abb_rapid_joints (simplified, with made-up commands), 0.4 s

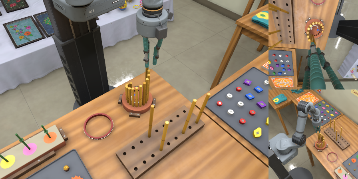R joints 32 -50 26 126 -8 32 56, 478 11 241, 1 0 -100, -71 -70 -1, 24. Torso joints 863. Base. Camera 879 -428 752, -49 44 -75, 67 74 -1
MoveAbsJ [31.9,-50.1,25.5,126.4,-8.1,31.6,55.6], v10, fine, tool0;
g_MoveTo 23.8;
Set_torso [863.4];
Set_base [0.0,0.0,0.0];

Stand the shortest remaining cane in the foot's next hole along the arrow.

MoveAbsJ [25.2,-39.9,34.7,104.3,-12.2,46.9,47.9], v300, fine, tool0;
